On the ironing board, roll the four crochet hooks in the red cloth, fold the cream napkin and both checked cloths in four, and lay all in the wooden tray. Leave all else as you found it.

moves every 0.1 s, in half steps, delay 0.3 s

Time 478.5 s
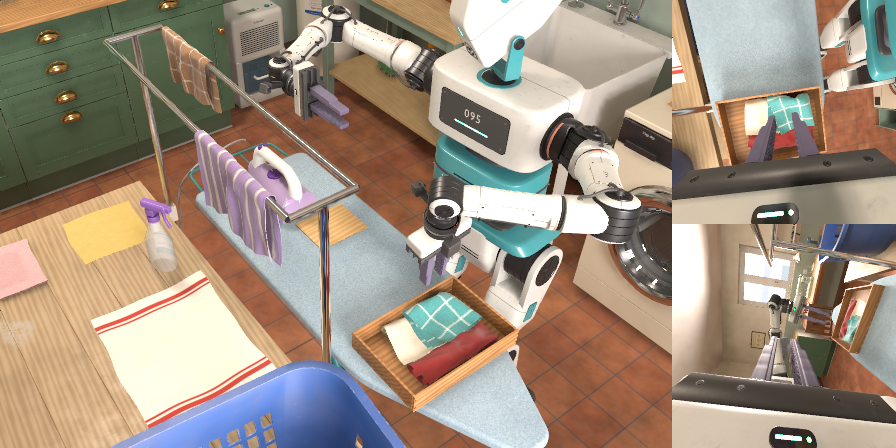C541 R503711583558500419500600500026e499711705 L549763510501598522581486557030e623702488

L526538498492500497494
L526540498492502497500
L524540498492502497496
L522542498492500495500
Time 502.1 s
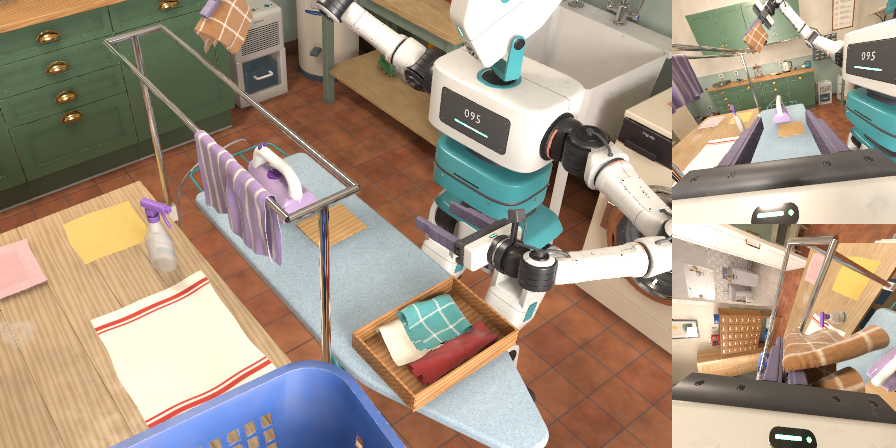C541 R424672628447554435537584540006e499694700 L549730523443517580582503557079e660722489

R546506469487482509500
R540506473489484507507
R530506478494488506500
R519506487496492504500
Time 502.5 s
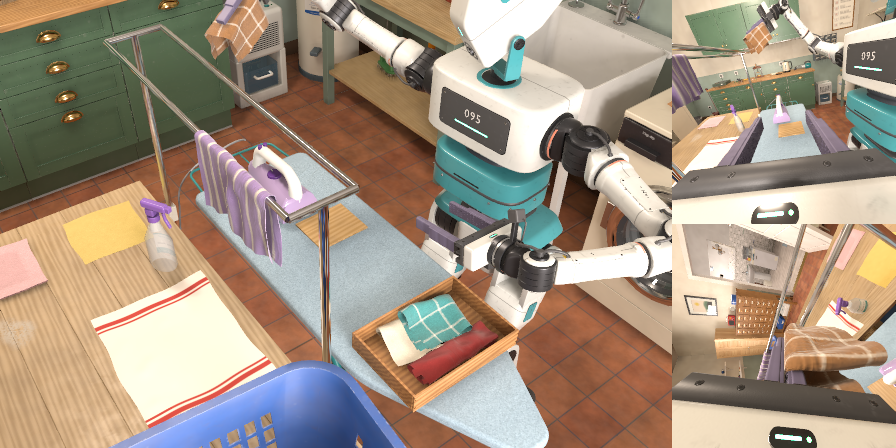C541 R434672622454543422524590536002e501703705 L549730523443517580582503557079e660722489

R508504495
hold
hold
hold
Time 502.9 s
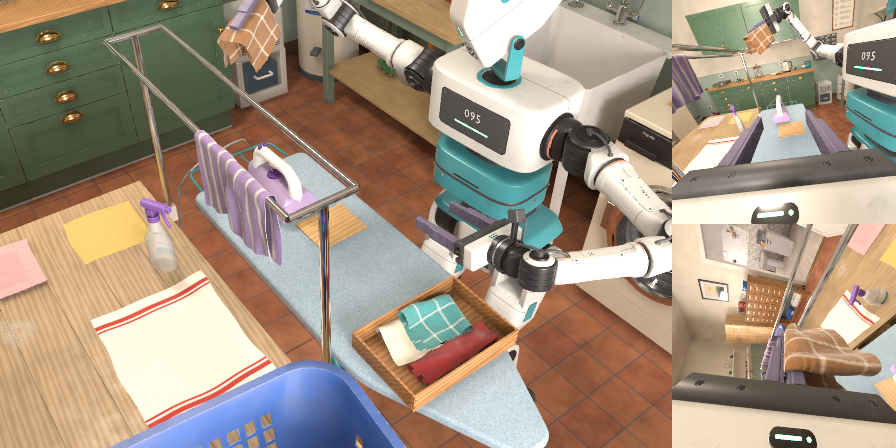C541 R442673616460534415515594531003e502708708 L549730523443517580582503557079e660722489

hold
hold
hold
hold
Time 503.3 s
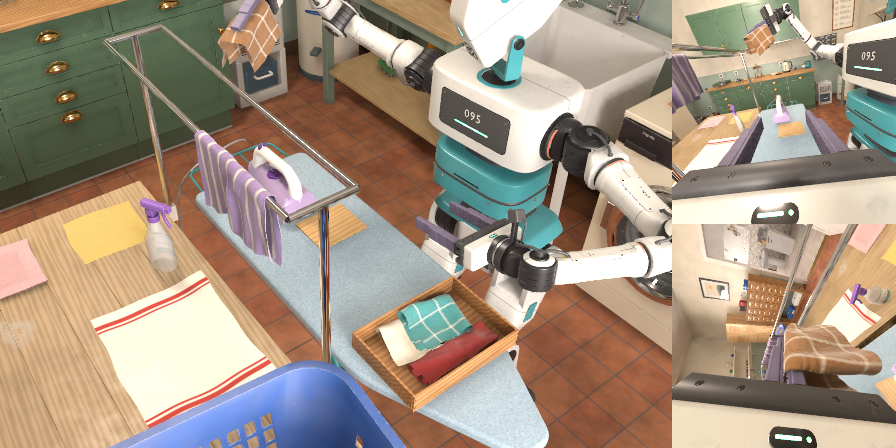C541 R442674616461534415515594531003e502709708 L549730523443517580582503557079e660722489

hold
hold
hold
hold
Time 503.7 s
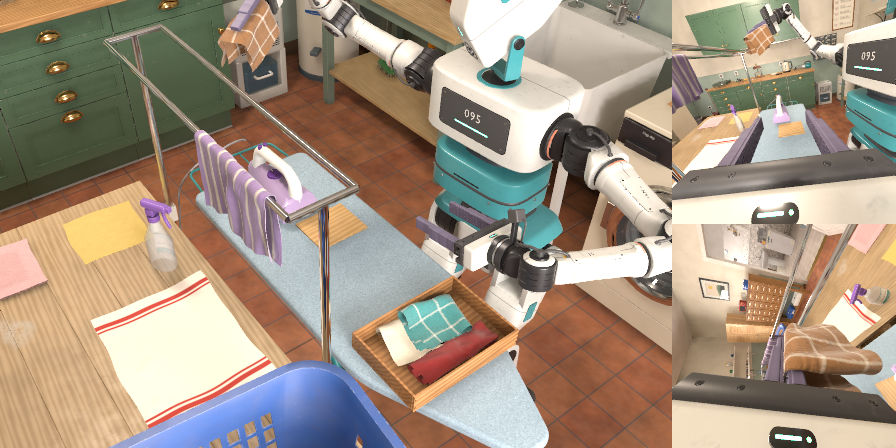C541 R442674616461534415515594531003e502709708 L549730523443517580582503557079e660722489

hold
hold
hold
hold
